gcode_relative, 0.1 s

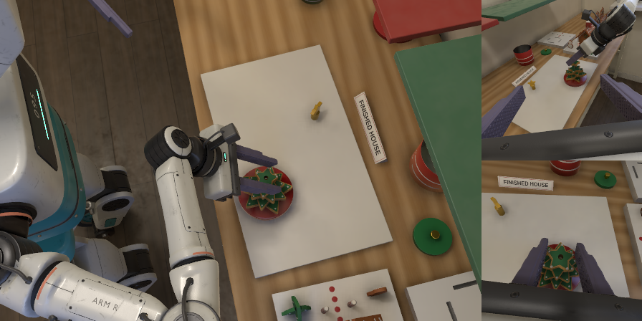R 502 -179 982, 65 -15 -74, -23 -97 0, 46. L 388 152 1158, 42 -81 -40, -88 -47 4, 128. Base. Camera 370 -495 1964, 8 35 -93, 94 -33 -4

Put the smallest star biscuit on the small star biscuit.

T1 G91 G1 X-0.1 Y0.2 Z-6.3 A0.0 B0.0 C0.0 S44.0
